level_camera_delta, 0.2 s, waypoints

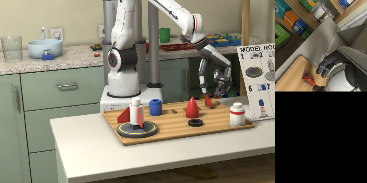R 290 527 1796, -15 96 -22, 95 20 23, 34, tips 21 39 177, 34 94 178, 9 94 177, -14 57 94, -30 55 84. Base. Camera 602, -1 28 96, 100 3 0

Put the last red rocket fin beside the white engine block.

R499508499500500500499t500501500m500500500r500500500l500500500 B500500500
